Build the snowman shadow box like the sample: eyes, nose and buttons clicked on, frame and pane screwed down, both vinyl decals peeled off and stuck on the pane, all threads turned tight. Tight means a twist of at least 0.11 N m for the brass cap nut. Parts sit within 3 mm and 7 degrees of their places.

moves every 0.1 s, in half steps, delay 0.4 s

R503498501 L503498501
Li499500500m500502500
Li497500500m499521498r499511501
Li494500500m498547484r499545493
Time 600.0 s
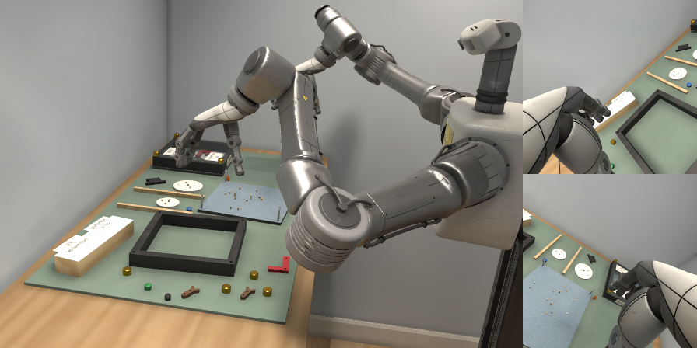C520 R531589627500600500405500531104t509490633i525612635m507613635r489613631e596566691 L482595516500600500595500469104t509510633i525388635m506387635r489387631e532589435

Li493500500m500559458r500563468
Lm501543454r501555443
Li497500500m502518466r502526449
Lm501504486
Lm500501493
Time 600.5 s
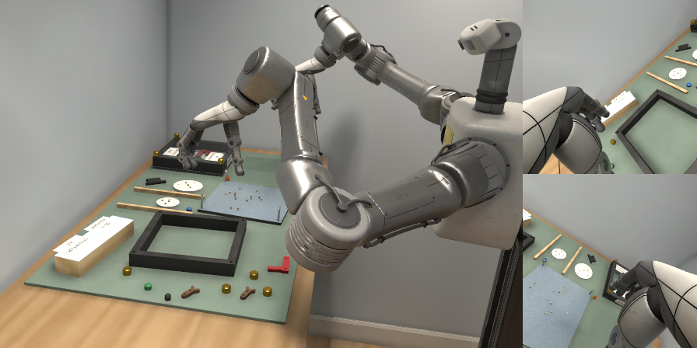C520 R531589627500600500405500531104t509490633i525612635m507613635r489613631e596566691 L482595516500600500595500469083t509510633i519388635m505435618r487431623e532590435

Lt501498501i500503501m500500495r500500497
R505500513500504500500 L500508493500516500500t501494501i500507501
R513500534500510500500 L498526480502540499500t501491501i500510501
R520498553500516500500 L497538474502560499500t502490500i500510500
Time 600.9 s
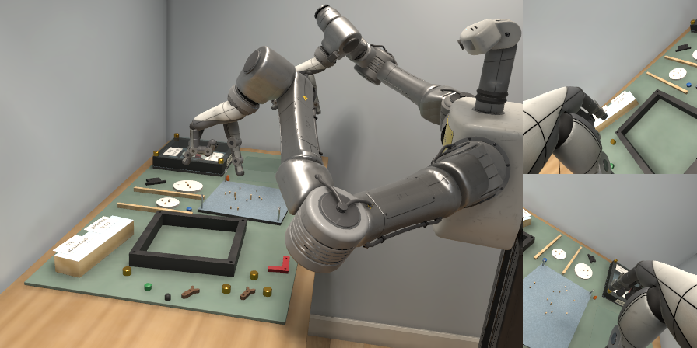C520 R531589627500600500405500531104t509490633i525612635m507613635r489613631e596566691 L482595516500600500595500469073t509510633i516388634m507453584r489457573e532590435

R523496563500520500500 L498544476502572499500t501493500i500510500
R521498564500522500500 L498544480503578498500i500510497
R518500559500520500500 L497542483503580498500t501498498i500511493e504538502
R514498548501514502500 L495540484502580499500t501494499i500510490e488536519
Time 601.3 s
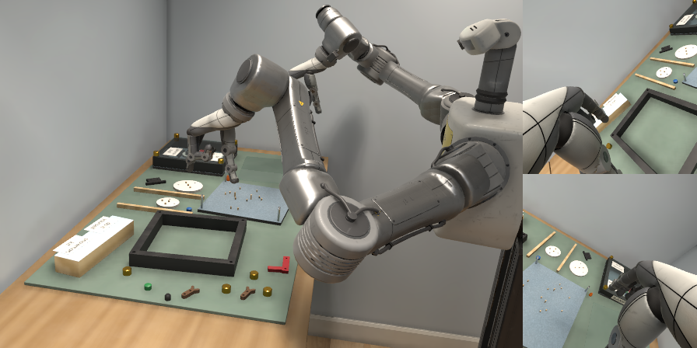C520 R533590634500600500407500538104t509490633i525612635m507613635r489613631e602566694 L481601513501600500583499444060t510502635i516399636m507453580r489457571e537593429

R512498537501510502500 L496540486501580497500t502491496i500510491e476528530
R510500522502506499500 L497538488501580497500t502490493i500509494e463524544
R505500509 L498536489499580498500t503490490i501510498
L498536489498580497500t502490492i501510500e459506552
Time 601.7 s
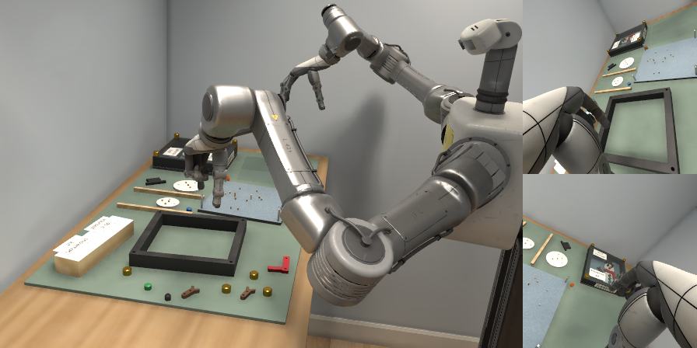C520 R536589647500600500414500550104t509490633i525612635m507613635r489613631e612565698 L480610509503600501536500407046t511496634i517413629m507453580r489457571e539600428

L498534489498582497500t502490495i500505500e459472545
L500534488496582498500t502491498i501504500e463444536
L500532488497580499500e461442541
L499532487497578499500t501495500e463452547
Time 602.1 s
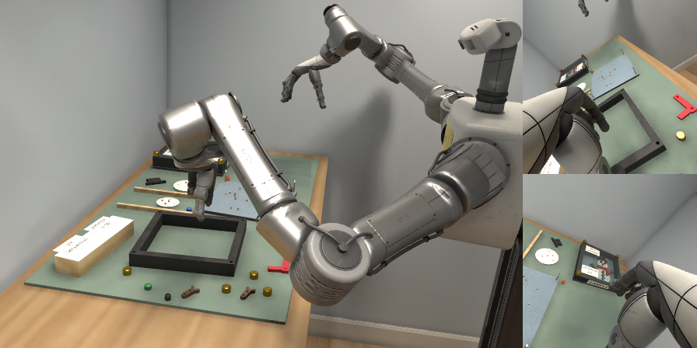C520 R537590650500600500415500553104t509490633i525612635m507613635r489613631e614565698 L479619506505600500476501403027t514482624i517425624m507453580r489457571e532604437

L497534488497580499500e467450547
L499536487496580500500t501496500e468452549
Re496504500 L500536488496580500500t500498500i500503499e473448548
Re496502500 L500536488497580502500t500490498i501511496m500500497r500499498e478446545
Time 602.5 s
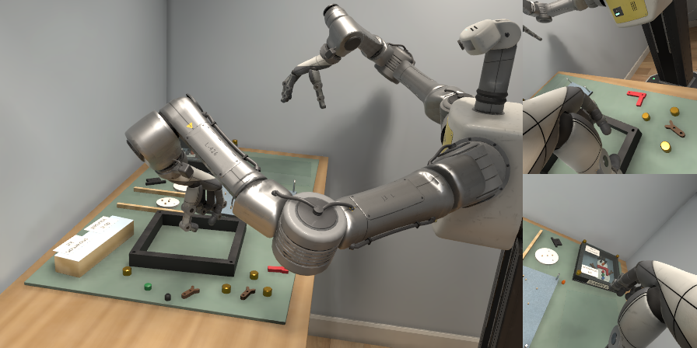C520 R537589650500600500415500553104t509490633i525612635m507613635r489613631e614565698 L479627503505600495424501435016t516474622i518429624m507453580r489457571e524593445

L499538487497580502500t500498500i499500500m500501500r500499500e482454541
L499542482497580502500m500500501e487462533
L498546480497580502500e489464529
L499542478497572502500e494464522
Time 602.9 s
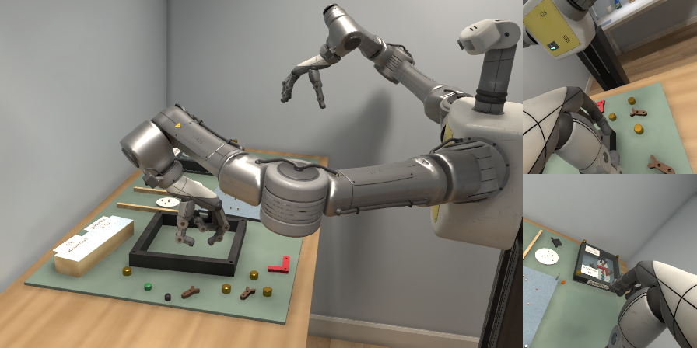C520 R537590650500600500415500553104t509490633i525612635m507613635r489613631e614565698 L478636500501600491400500490010t516469622i518432623m507453579r489457571e519581454

L499534478497558502500e497470515
L500522484497536502500e499482510
L500508493499514503500
L502500499501504502500
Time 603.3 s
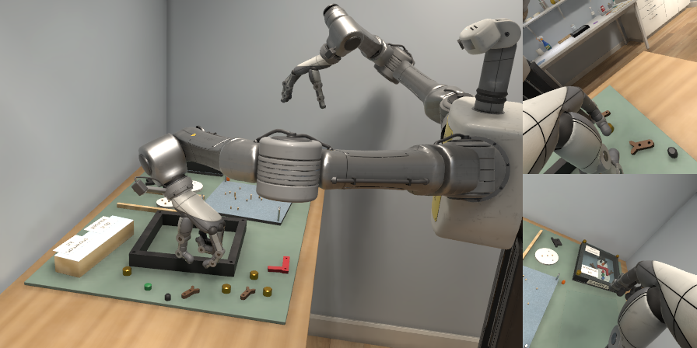C520 R537590650500600500415500553104t509490633i525612635m507613635r489613631e614565698 L477646496495599490412500547011t517468622i518430624m507453580r489456571e518572459

hold
hold
hold
hold
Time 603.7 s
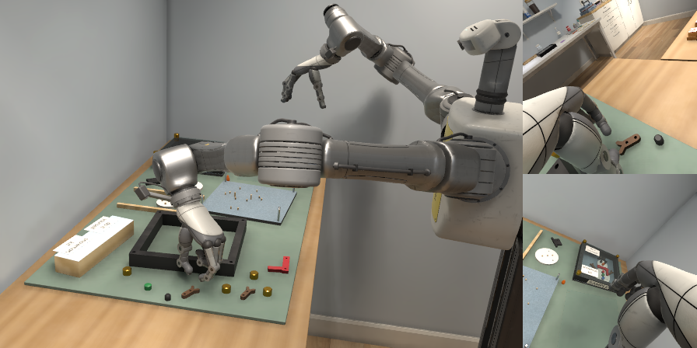C520 R537590650500600500415500553104t509490633i525612635m507613635r489613631e614565698 L476649494493599490421500561011t517468622i518429624m507453580r489456571e518570459

R504496500 L503498498
hold
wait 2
L492516482
L485534467
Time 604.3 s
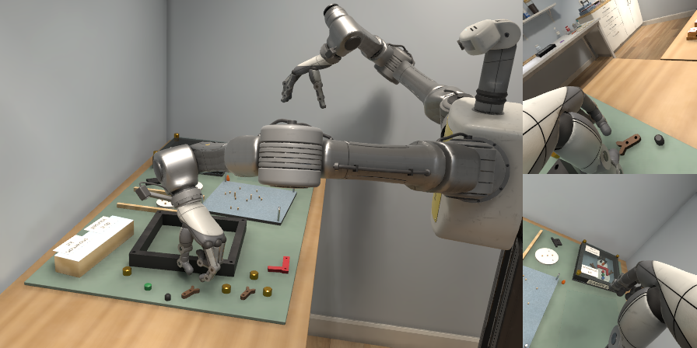C520 R537589650500600500415500553104t509490633i525612635m507613635r489613631e614565698 L477649494493599490421500561011t517468622i518429624m507453580r489456571e518570459

L489534474
L497522490
L502512499
L503506501
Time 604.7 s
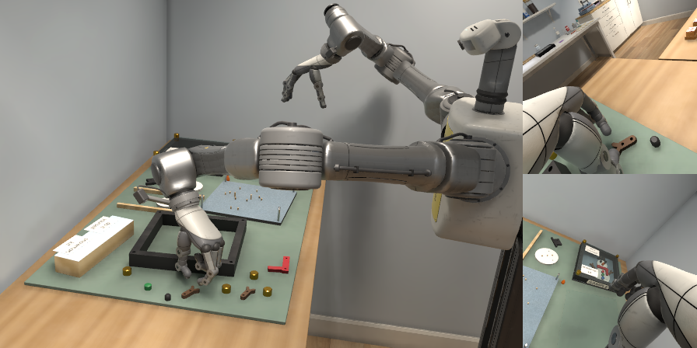C520 R538589650500600500415500553104t509490633i525612635m507613635r489613631e614565698 L475653490493599490421500561011t517468622i518429624m507453580r489456571e518572458

R503498498 L503502501
hold
hold
Li500500501
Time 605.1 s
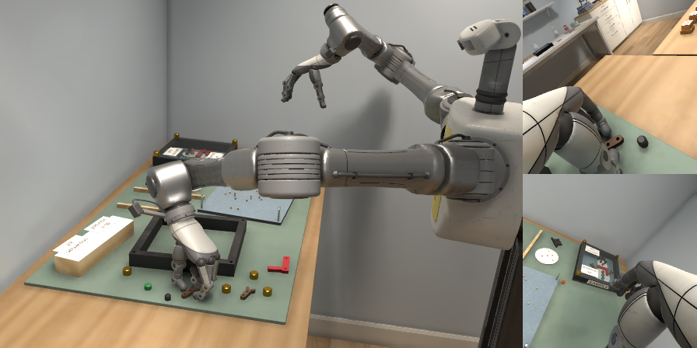C520 R538589650500600500415500553104t509490633i525612635m507613635r489613631e614565698 L474656489493599490421500561011t517468622i518430623m507453580r489456571e518574458

Lt500499500i500501501
Lt501496500i501504500
hold
Lt501495500i500505500
Lt501496500i500504500
Lt501496501i500504501
L502502499t500496501i500504501
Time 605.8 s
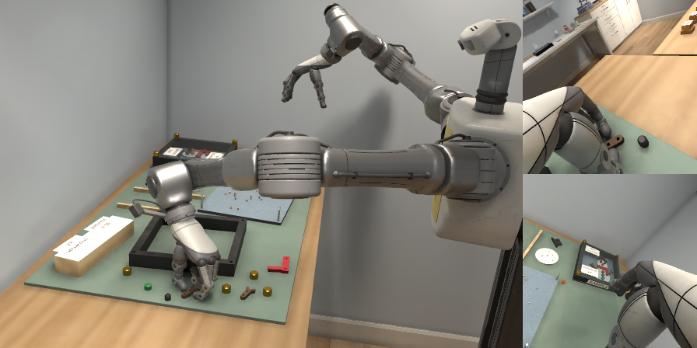C520 R538589650500600500415500553104t509490633i525612635m507613635r489613631e614565698 L474656489493599490421500561008t517466622i518432623m507453580r489456571e518574458

Lt501495500i500504501
Lt500498499i500501499
Lt501496498i501504498m500500497r500500498
Lt500496498r500500497
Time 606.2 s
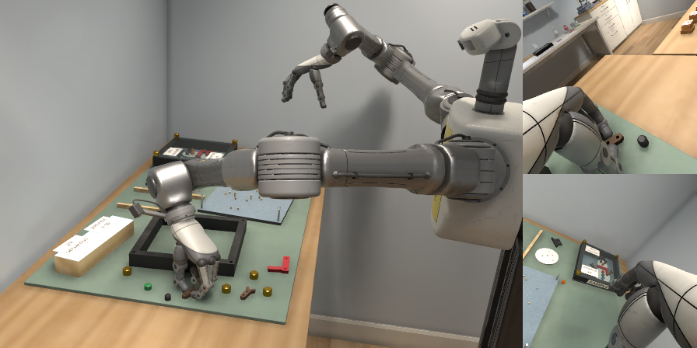C520 R538589650500600500415500553104t509490633i525612635m507613635r489613631e614565698 L474656489493599490421500561001t518462622i519436623m507453580r489456571e518574458

Lt500495499m500500496
R502498499 L502500499m500500497r500500497
Li500504499m500500497r500500497
Lm500500497
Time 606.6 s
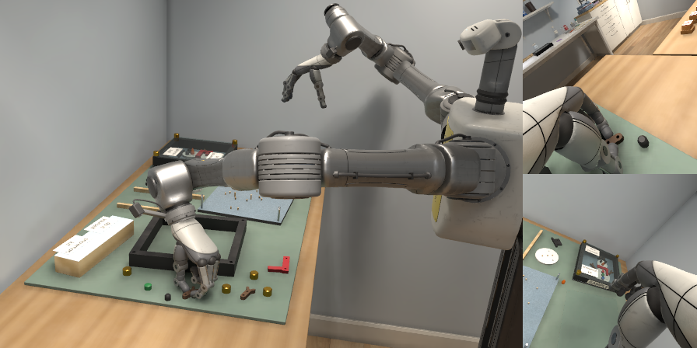C520 R538589650500600500415500553104t509490633i525612635m507613635r489613631e614565698 L474656489493599490421500561000t518460622i519437623m507453579r489456570e518574458

Lt500496498m500500497r500499497
Le497516502
Lt500496498m500500497r500499497e498528497
Le498530497
